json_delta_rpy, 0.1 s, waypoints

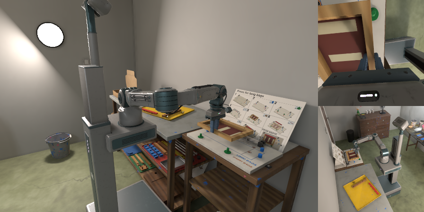R 402 -363 96, -1 0 -100, -100 6 1, 19. Base. Camera -377 -947 522, 54 79 -29, 82 -57 -1

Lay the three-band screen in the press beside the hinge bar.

{"arm": {"position": {"x": -2.5, "y": -17.6, "z": -1.1}, "rotation": {"roll": -0.4, "pitch": -0.2, "yaw": 0.2}, "grip": 0.00}}
